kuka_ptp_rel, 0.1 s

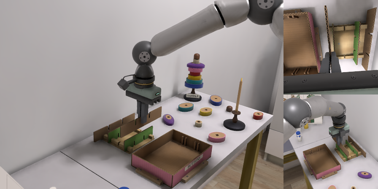R joints -3 53 32 75 -30 60 -51, 629 228 105, 0 0 -100, 100 0 0, 3. Torso joints 511. Camera 16 963 599, 59 -70 -39, -76 -65 3

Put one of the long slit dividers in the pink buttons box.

PTP_REL {A1 0.37, A2 -2.35, A3 0.12, A4 4.76, A5 0.16, A6 -2.30, A7 1.55}
GRIP(0.0)
